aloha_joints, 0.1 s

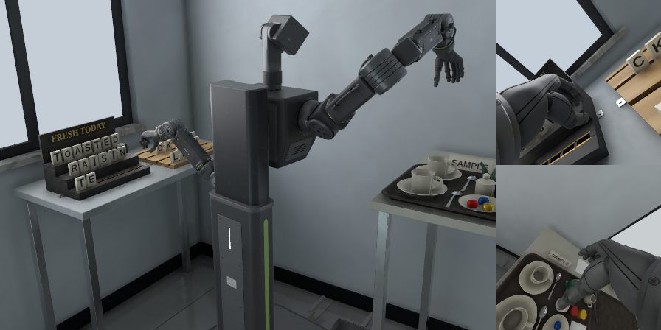R joints 33 131 -11 104 129 -69 3, 360 -439 419, 0 0 -100, 100 0 0, 81, tips 13 -10 103, 18 89 104, 3 90 105, -11 90 102, -24 88 86. L joints -2 4 107 130 7 -71 -5, -26 643 82, -8 45 -89, 14 -88 -45, 21, tips 12 -23 104, 20 -56 106, 5 -56 106, -8 -34 55, -18 -33 50. Torso joints 677. Base. Camera -1222 -1163 713, 67 67 -32, 70 -71 -3
[-0.034, 0.062, 1.861, 2.272, 0.126, -1.231, -0.089, 0.26, 0.012, -0.023, 0.104, 0.020, -0.056, 0.106, 0.005, -0.056, 0.106, -0.008, -0.034, 0.055, -0.018, -0.033, 0.050, 0.574, 2.286, -0.192, 1.809, 2.250, -1.201, 0.061, 1.00, 0.013, -0.010, 0.103, 0.018, 0.089, 0.104, 0.003, 0.090, 0.105, -0.011, 0.090, 0.102, -0.024, 0.088, 0.086, 0.677, 0.000, 0.000, 0.000]

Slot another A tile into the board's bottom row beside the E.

[0.102, 0.081, 1.663, 2.264, -0.111, -1.205, -0.033, 0.26, 0.012, -0.023, 0.104, 0.020, -0.057, 0.106, 0.005, -0.056, 0.106, -0.008, -0.034, 0.056, -0.018, -0.033, 0.050, 0.573, 2.286, -0.191, 1.808, 2.251, -1.201, 0.061, 1.00, 0.013, -0.010, 0.103, 0.018, 0.089, 0.104, 0.003, 0.090, 0.105, -0.011, 0.090, 0.102, -0.024, 0.088, 0.086, 0.677, 0.000, 0.000, 0.000]
